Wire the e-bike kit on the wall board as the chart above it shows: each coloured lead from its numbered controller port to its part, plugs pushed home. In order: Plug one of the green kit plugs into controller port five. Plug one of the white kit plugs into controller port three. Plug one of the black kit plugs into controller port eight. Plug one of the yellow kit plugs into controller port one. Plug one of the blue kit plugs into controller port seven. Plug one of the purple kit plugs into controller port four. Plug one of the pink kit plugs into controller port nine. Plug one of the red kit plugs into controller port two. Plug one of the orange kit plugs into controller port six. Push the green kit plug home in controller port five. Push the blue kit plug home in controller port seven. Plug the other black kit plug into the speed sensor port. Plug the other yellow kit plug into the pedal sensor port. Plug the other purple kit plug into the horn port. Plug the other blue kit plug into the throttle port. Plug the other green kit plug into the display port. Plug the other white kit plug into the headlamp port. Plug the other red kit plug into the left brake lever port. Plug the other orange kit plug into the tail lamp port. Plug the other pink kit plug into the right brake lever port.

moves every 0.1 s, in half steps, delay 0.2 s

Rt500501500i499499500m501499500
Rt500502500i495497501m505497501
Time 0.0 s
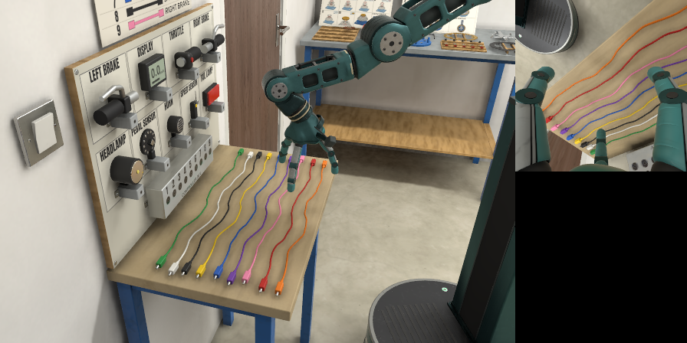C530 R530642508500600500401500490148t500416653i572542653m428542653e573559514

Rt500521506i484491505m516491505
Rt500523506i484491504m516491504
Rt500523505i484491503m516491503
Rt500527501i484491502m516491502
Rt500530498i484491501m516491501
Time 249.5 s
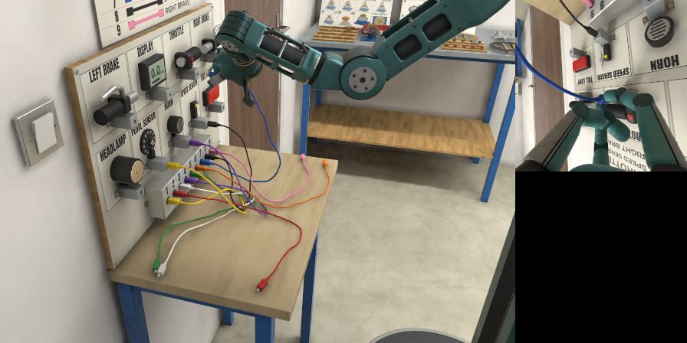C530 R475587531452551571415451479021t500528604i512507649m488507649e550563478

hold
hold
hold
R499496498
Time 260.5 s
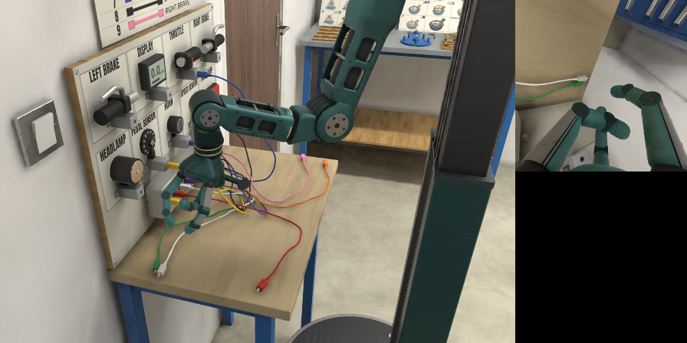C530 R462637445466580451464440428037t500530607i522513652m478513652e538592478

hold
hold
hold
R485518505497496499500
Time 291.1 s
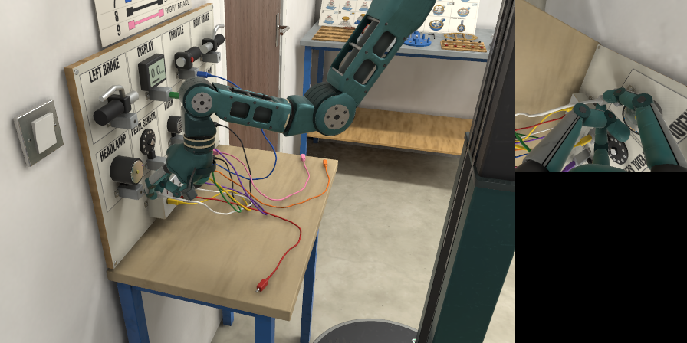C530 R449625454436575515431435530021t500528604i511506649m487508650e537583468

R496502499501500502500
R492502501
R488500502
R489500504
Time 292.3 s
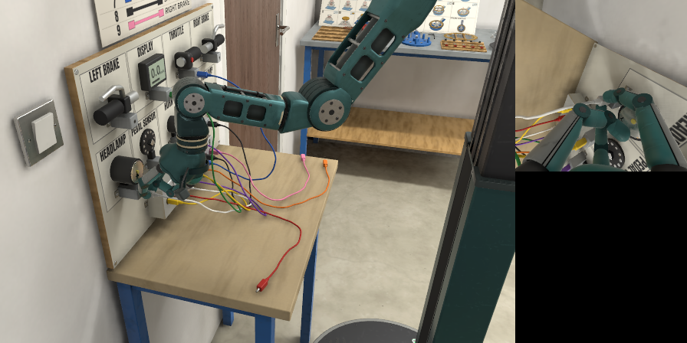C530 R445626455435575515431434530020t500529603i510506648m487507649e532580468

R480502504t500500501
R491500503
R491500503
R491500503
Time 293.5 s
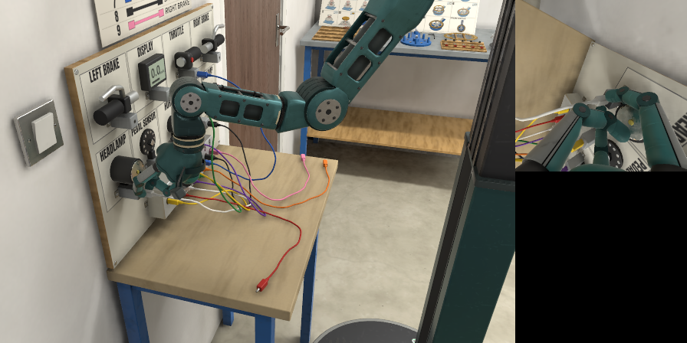C530 R443626456435574515431434530028t500529603i516509647m482510648e532580468

Rt500501502i500500503m502499503
Rt500501502i498499502m503498502
Rt500501502i499499502m502499502
Ri500500503m500500502
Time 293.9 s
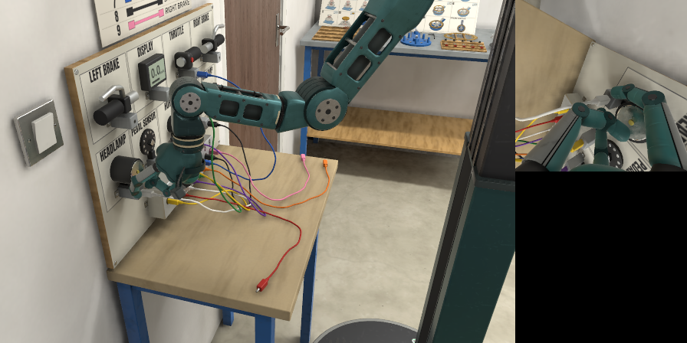C530 R444625455435574515431434530035t500529605i521512650m479512650e532580468

Rt500500501i500500502
hold
R504498499
R516484497500498500500
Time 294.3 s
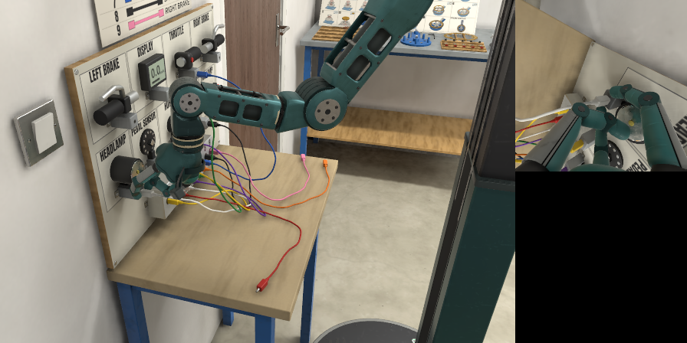C530 R444626455435574515431434530035t500530606i521512652m480512652e532580468

R533470491
R562468484501492502500
R585478478502486506500
R599494473501478508500
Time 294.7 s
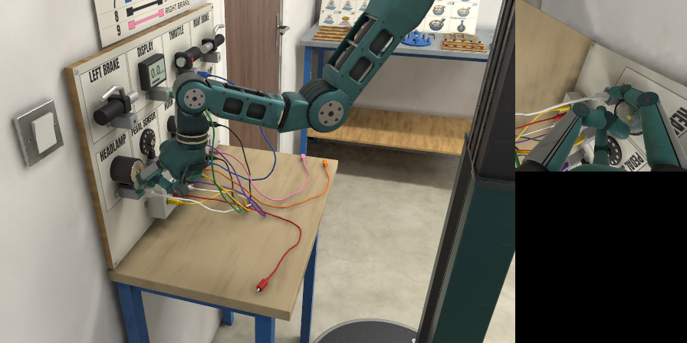C530 R450621453434574513431433528034t500530607i520512652m480512652e537583468

R594508473501472508500
R583518477502466506500
R571522478503462503500
R561524480504462501500
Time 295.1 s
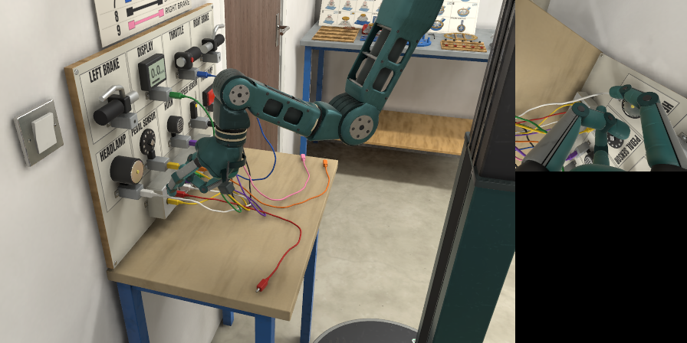C530 R469621448429570501430430514034t500530607i520512652m480512652e555592471

R559524480504464499500
R557524481506464498500
R553524482506464498500
R551526483505464496500
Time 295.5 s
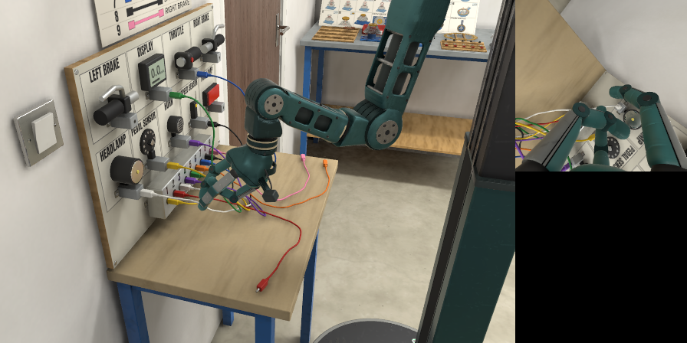C530 R480625443430571486429429496034t500530607i520512652m480512652e567595474

R549528484504464494500
R547528484504462494500
R545530483505462496500
R544534485506464498500
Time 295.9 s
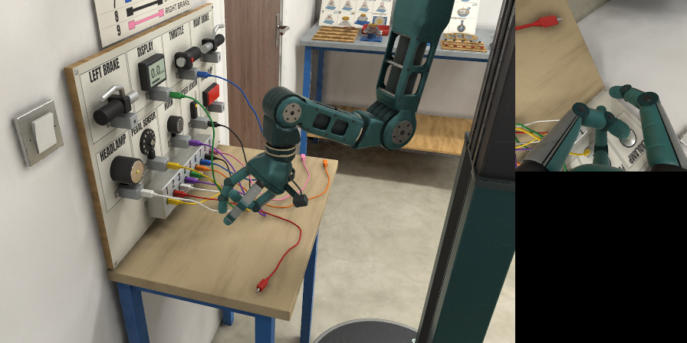C530 R491631439438573472431432475034t500530607i520512652m480512652e573596477

R540536487506464498500
R536542488504464499500
R532546487502462499500
R527554491502464499500
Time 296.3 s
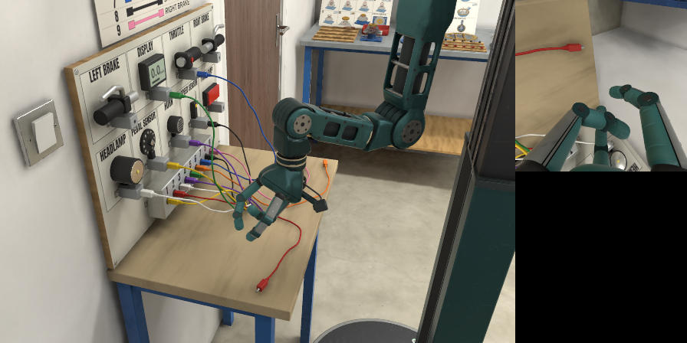C530 R500638436448575459440434455034t500530607i520512652m480512652e578596479

R519556494504464499500
R513554496504468499500
R506548498503474501500
R502538499501482502500
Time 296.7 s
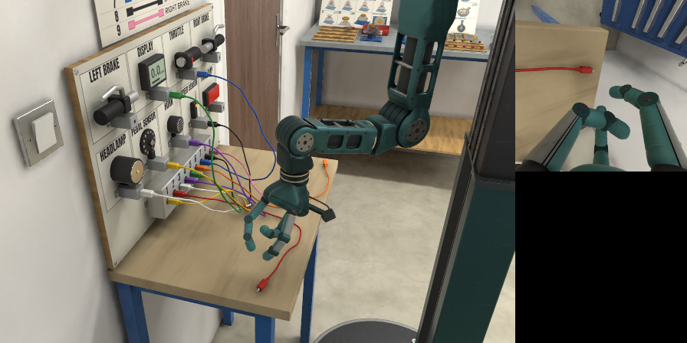C530 R505650433462577448454436439034t500530607i520512652m480512652e579596479

R500528500500488500500
R500514500
hold
hold
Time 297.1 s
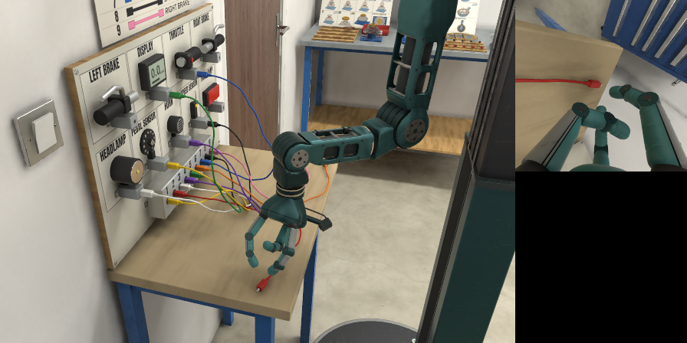C530 R506656433467576445461436434034t500530607i520512652m480512652e578596479

hold
R500510500
R499522498502502499500
R499532498
R500534500500502500500
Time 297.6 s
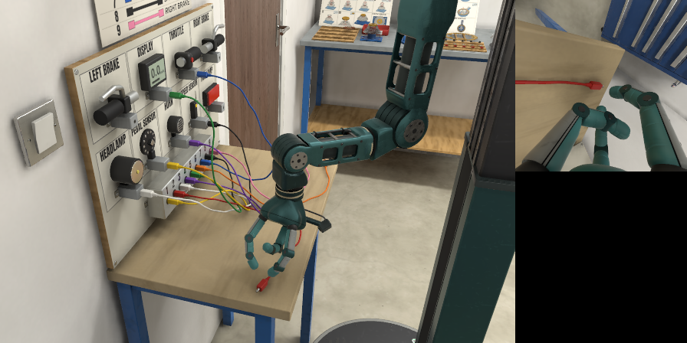C530 R506658433467577445460436434034t500530607i520512652m480512652e578596479

R501528502
R501520502
R500512500
R500506500
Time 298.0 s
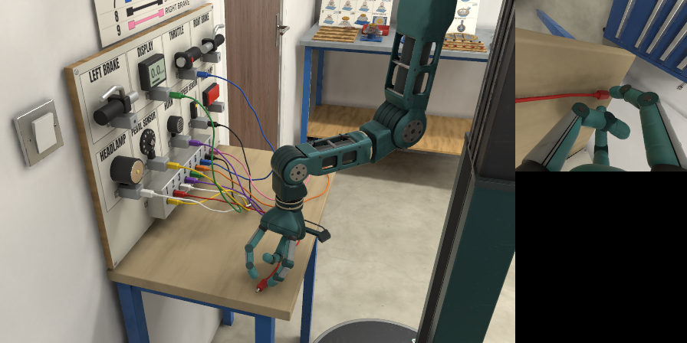C530 R505664433466577445460436435034t500530607i520512652m480512652e577596479

R500502500
R500502500
hold
hold
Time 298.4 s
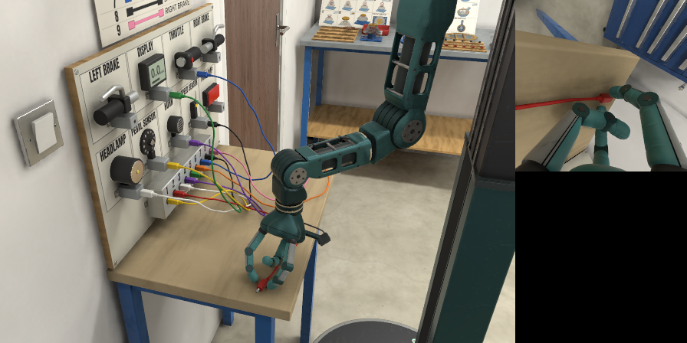C530 R505665433466577445460436435034t500530607i520512652m480512652e577596479

Ri494496501m507496501
Ri486492493m514492493
Ri486492493m514492493
Ri486492492m514492492
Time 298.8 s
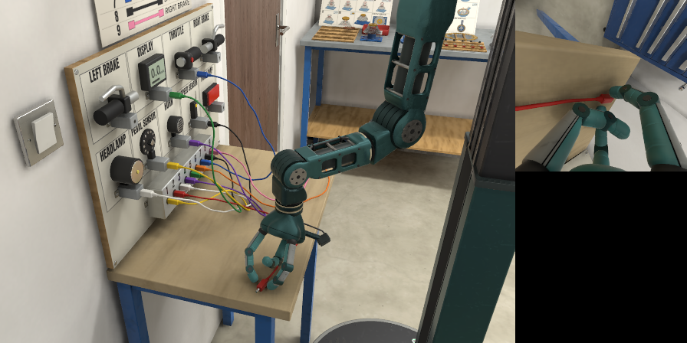C530 R505665433466577446460436435030t500530607i518510653m482510653e577596478

Ri487492492m513492492
hold
hold
Rt500499498
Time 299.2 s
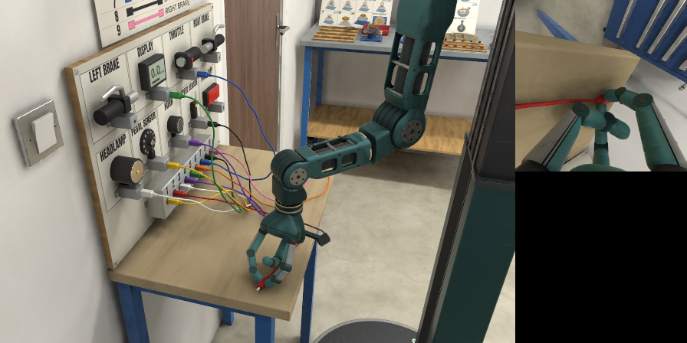C530 R505665433466577446460436435022t500530607i512507650m488507650e577596478

Rt500499497
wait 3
R501474504
R504446505500502500500
R502418506494508500500
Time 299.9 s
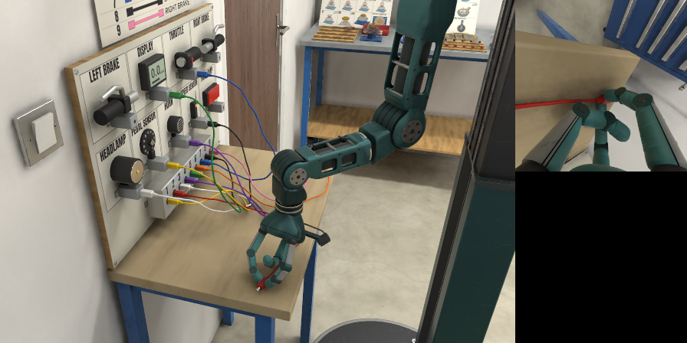C530 R506664433466577446459436435021t500529604i512507650m488507650e578596479

R499404504488516496500
R495400504483524493500
R492404501478530492500
R492410501475532494500
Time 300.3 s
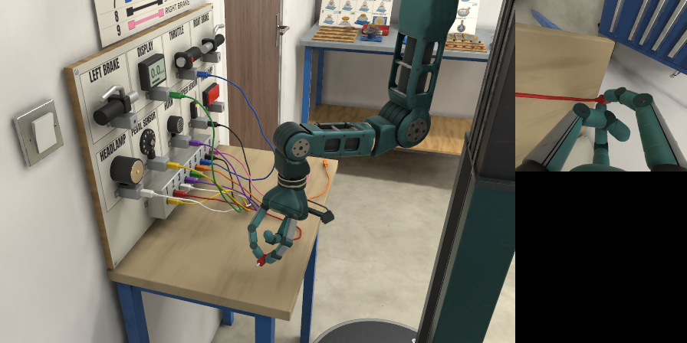C530 R505643434461573444450432446021t500528604i512507650m488507650e580596480

R490414501473530496500
R489420504475530500500
R483426506475530502500
R480432509473530501500
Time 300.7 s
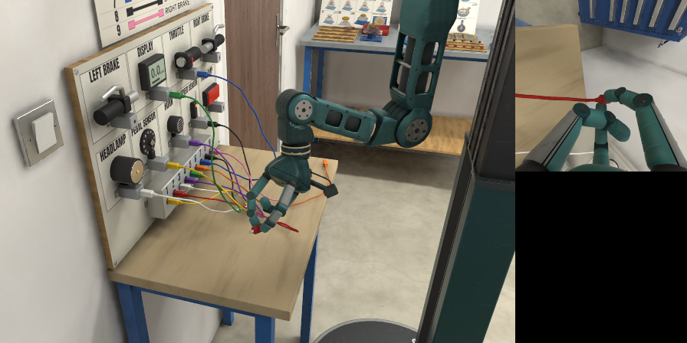C530 R503627435451565442440426468021t500529604i512507650m488507650e581596480

R474436511473530501500
R468438513473530501500
R463440516475530500500
R460442520474530498500
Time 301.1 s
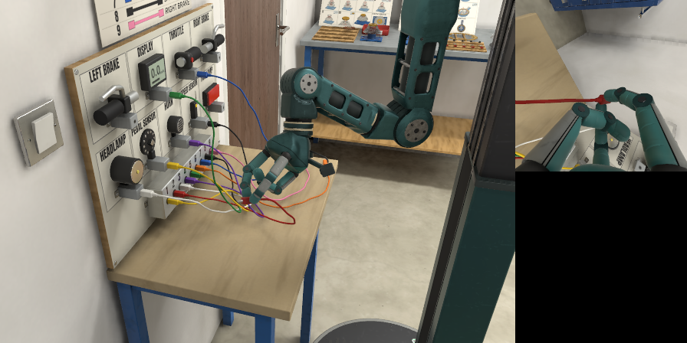C530 R497612437437553443436423499021t500528604i512507650m488507650e581596480

R456446521473530496500
R449448525473528494500
R444448527475528494500
R441450530474528492500
